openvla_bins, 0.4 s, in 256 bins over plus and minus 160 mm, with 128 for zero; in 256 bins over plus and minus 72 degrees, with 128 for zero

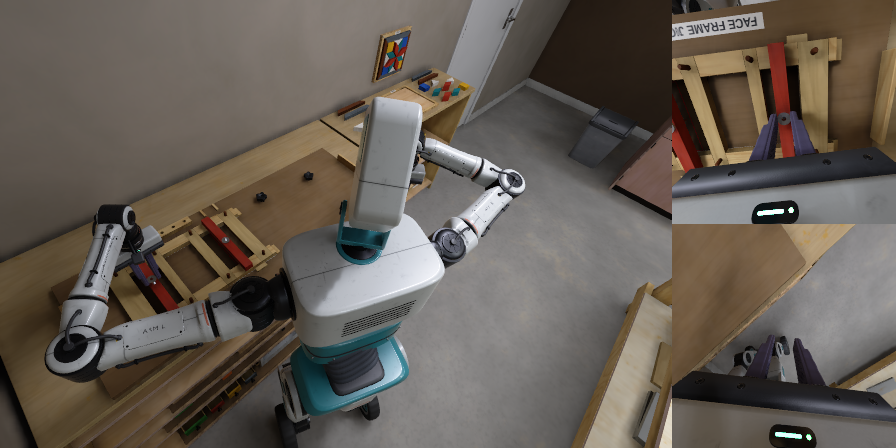R 197 -74 1182, -11 64 76, 99 12 4, 35. L -531 153 972, -11 65 76, -68 51 -53, 24. Base. Camera 984, 11 -64 -76

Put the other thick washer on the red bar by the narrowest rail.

128 128 128 128 128 128 70 127 132 134 128 128 128 0 128 128 128
